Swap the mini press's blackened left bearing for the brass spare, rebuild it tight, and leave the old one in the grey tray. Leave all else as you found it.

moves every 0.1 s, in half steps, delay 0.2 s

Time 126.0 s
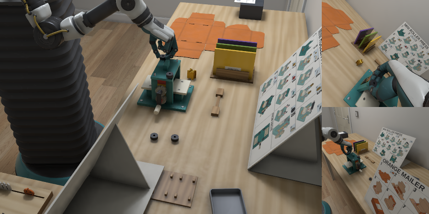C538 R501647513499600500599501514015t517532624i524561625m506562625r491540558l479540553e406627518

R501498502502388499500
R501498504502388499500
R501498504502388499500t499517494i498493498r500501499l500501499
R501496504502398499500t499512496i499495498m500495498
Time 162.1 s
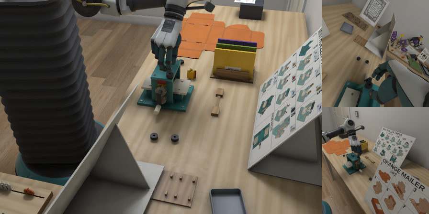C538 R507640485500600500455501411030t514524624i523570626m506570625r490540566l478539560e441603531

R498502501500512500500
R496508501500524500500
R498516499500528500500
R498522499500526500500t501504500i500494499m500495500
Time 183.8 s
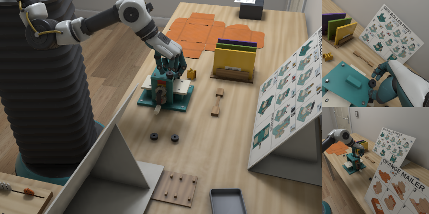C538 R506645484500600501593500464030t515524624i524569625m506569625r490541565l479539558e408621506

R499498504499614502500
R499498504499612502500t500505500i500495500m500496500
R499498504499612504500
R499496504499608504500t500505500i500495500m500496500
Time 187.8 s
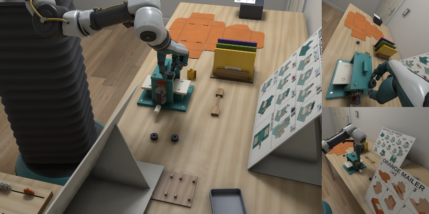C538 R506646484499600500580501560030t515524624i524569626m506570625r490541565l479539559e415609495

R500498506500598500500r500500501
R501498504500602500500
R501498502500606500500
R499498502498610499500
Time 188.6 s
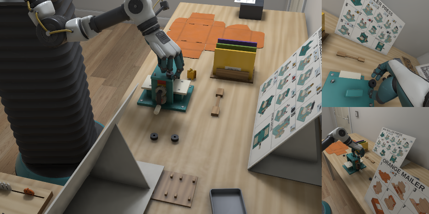C538 R506645484501600501561501421030t515524624i524569626m506570625r490540566l479539559e416623521

R499498504499612504500
R499496504497608503500i500494500m500496500
R497494503497594503500t500499500i500496500m500496500
R497494503499578502500i500496500m500496500
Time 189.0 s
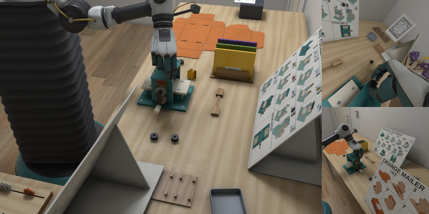C538 R507646484501600500484501401022t515528624i524564625m506566625r490540566l479539559e433612530

R497496503500568500500i499495500m500496500
R495496503500546500500i499500500m500496500
R495498503m500496500
R497500503502478501500t500504499i500497499m500499499
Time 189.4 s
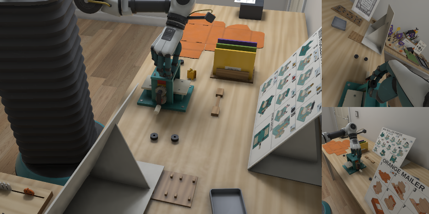C538 R506646484501600500440500420020t515526624i524561626m506562625r490540566l479539559e445597531

R499498504502446501500t501511497i499493498m500497498r500500498l500500498
R497496503500432500500t501516496i499491498m500495497r500500497
R497496503500418500500t501516496i498490497m500494498l501500497
R497496503500404500500t501513497m500495498r500500497
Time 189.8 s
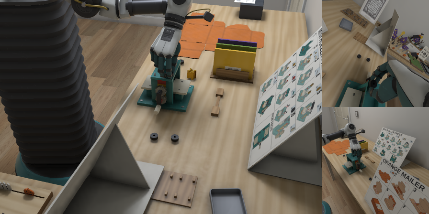C538 R506646484500600501466501406016t515529624i524561625m506560624r490540564l479539558e438608531

R498496501500396500500t501514496i498489496m500494498r500500497l501501497
R497498503500390500500t501516495i498488496
R497498503501388498500r500500497l500500498
R497498503501388498500m499494497l500500498
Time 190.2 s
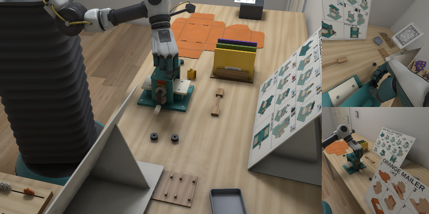C538 R506646484499600500541501409015t515530624i524561626m506560624r490540561l479540555e421621525

R497498503500390500500r500501497l500500498
R497498503502388501500
R497498503502390501500t501515496r500501498l500501498
R495498503502396499500
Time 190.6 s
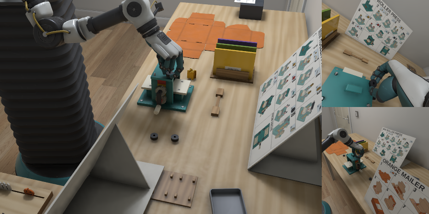C538 R507646484499600499591500459015t515530624i524561626m506560624r490541558l479540553e411624514

R496498501502400501500
R496498501502404501500r500501499l500501499
R496498501504408501500
R496498501504408501500
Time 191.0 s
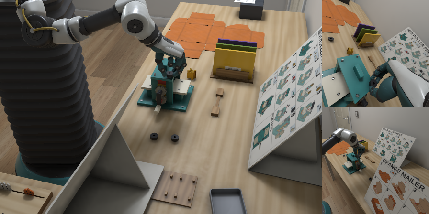C538 R507646484500600499590501543015t515530624i524561626m505560624r490541557l478541551e411613496

R496496501502416501500t500511497i498490497m500496499r500501500
R496494501502446501500t500504499i500497499m500499500r499500500
R496492501t500499500i500501500m500501500r500499500
R496492501499528502500t500497500i500503500m500503500r500499500
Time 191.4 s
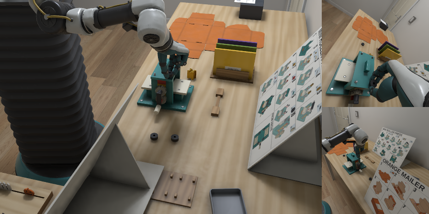C538 R507646484500600500553500585016t515530624i524561626m505560625r490542556l478542551e426602498

R496494501499566502500t500495500i500505500m500505500
R495494503500584500500t500494500i500508499m500508500r500499502l500499501
R497496503501590498500t500497500i500506499m501507500r500499506l501498505
R499496504500596500500i500503500r500499505l500498504
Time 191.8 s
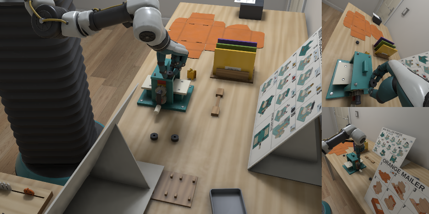C538 R506646484499600500581501559027t515525624i524567626m505566625r490541557l478541551e415610495

R501496504500598500500m501501500l501498504
R501498504498600499500i500499500r500500502l500500505
R501498504498606499500r500500502
R499498504500610500500r500500502
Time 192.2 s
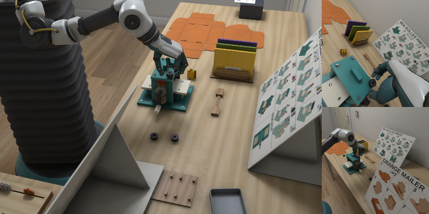C538 R506645484500600501600500490031t515524624i524570626m507570625r490540562l479539556e408620503

R499498504499612502500r500500502
R499498502499612502500r500500502
R499498504498612501500
R499498504499612504500t500504500i500496500m500496500r500500501
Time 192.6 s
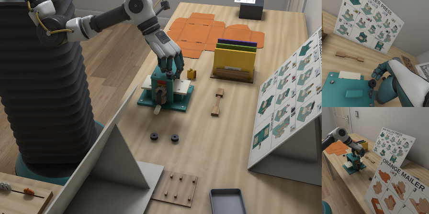C538 R506645484501600502560501420031t515524624i524569625m507570625r490540565l478540559e417623521

R499496504499612504500
R499496504499608504500t500504500i500495500m500496500
R499496504499590502500t500501500i500495500m500496500
R497494503499576502500t500498500i500495500m500496500
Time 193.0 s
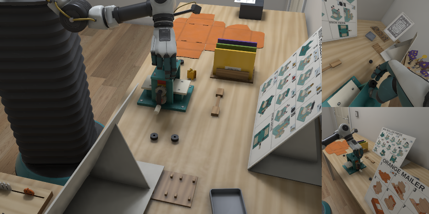C538 R506646484501600501482501402024t515527624i524565625m507566625r490540566l478540559e434612530

R497494503499568502500i500495500m500496500
R497496503500542500500i500495500m500496500
R497498503500512500500i499500500m500496500
R497500503500474500500t500505499i499497499m500498499
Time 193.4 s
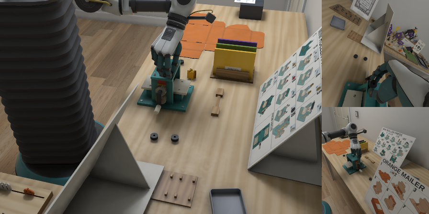C538 R507646484500600500441500420021t515526624i524561626m507562625r490540566l478540559e444599531

R496498505500446500500t501512498i498495498m499496498r500501498l501500498
R496498505500432500500t502518495i498491496m499493496r500500497
R499498504500418500500i498490496l501500497
R498496501500402500500t500516495i498487496m500492497r500500497
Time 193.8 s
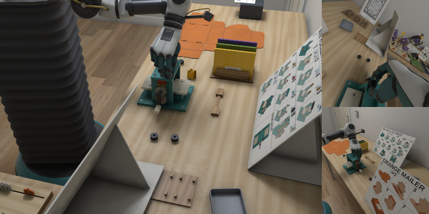C538 R506646484500600500467500406016t516530624i523561626m506560624r490540564l479540558e437608531

R498496501500394500500r500500497l500500498
R497496503500390500500t499515496m500493498l500500498
R497496503500390500500i498488496r500500497l500500498
R497498503501390498500
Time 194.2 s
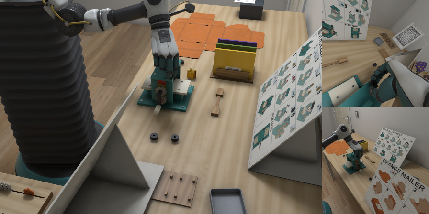C538 R506646484500600501541501409015t516530624i524560626m506559624r491540561l479540555e421621525

R497498503501388498500r499501497l500501498
R495498503500390500500
R495498503502394501500
R495498503502396501500t498515495r500501499l500501498
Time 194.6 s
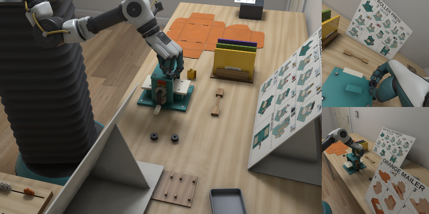C538 R507646484500600500591500459015t516530624i524560626m506559625r490540558l479540553e411623513

R495498503502402501500
R496498501502404501500
R496498501502406501500t500515495r500501499
R496498499502406501500
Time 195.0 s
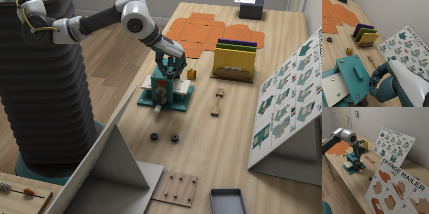C538 R507646485499600499591501541015t514530624i524560626m506560625r490541557l478542551e411613497

R496496499502418501500t500510497i499493498m500495498
R496494501502450501500t500502500i500498500m500499500
R496492501500480500500t500499500i500502500m500502500r500499501
R496492501500494500500t499497500i499503500m500504500
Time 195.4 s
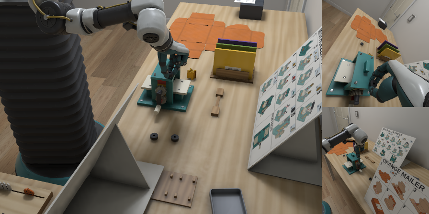C538 R507646485500600500558500582015t515530624i524560626m506560625r490542556l478542551e423605497

R496494501t499494500i500508499m500508500l500500501
Rt500494500i499508499m500508500r500499504l500499504
Rt500498500l500499503
Ri500502500m500502500r500499507l501498505
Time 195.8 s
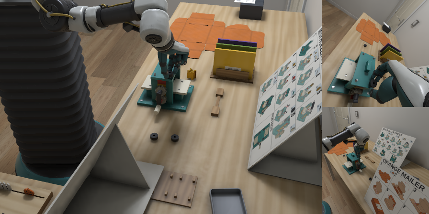C538 R506646484500600500554500584028t514524624i524568625m506568625r490541558l478541552e425602498

Ri500499500l500500503
Rr500500504l500500503
Rl500500502
Rr500500501l501499502
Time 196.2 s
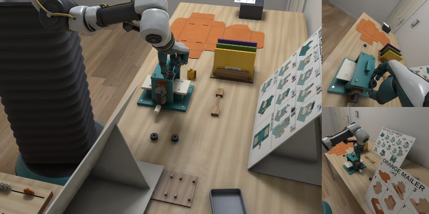C538 R506646484500600500554500584030t515525624i523569625m506570625r490540565l478540557e426602498

Rr500500501l501499502
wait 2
R498496501500526500500
R498496501500562500500
R496498501498584499500
R497496503500592500500
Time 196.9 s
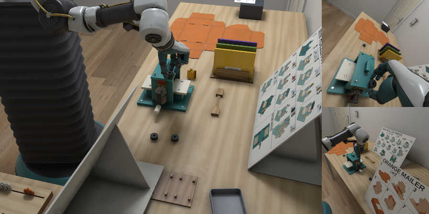C538 R507646484499600500560500580030t515525624i523569625m506570625r490540566l479539560e424604497

R499496504500596500500
R501496504501598498500
R501498504500602500500
R499498504498606499500
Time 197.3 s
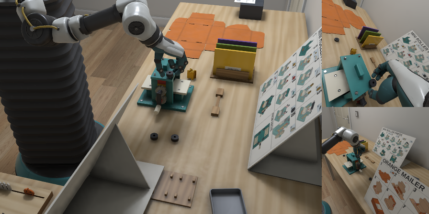C538 R506645484499600500598501518030t515525624i523569625m506570625r490540566l479539560e408617499

R499498504498608501500
R499498502499610502500
R499496502499610502500
R499498504498610501500
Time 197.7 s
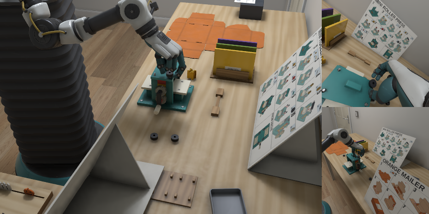C538 R506645484500600501582500443030t515525624i523569625m506570625r490540566l479539560e414624517

R499498504498610501500t500504500i500496500m500495500
R499498504499612502500
R499496504499606504500i500496500m500495500
R497494503499592504500t500503500i500496500m500495500
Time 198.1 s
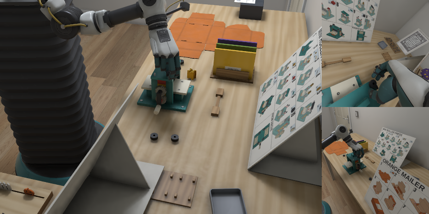C538 R507646484502600501513501401026t515526624i523567625m506567625r490540566l479539560e429616529

R497494503499578502500t501498500i500496500m500495500
R498494501500568500500i500496500m500495500
R497496503500544500500i500495500m500500499
R497498503t500499500i500495500
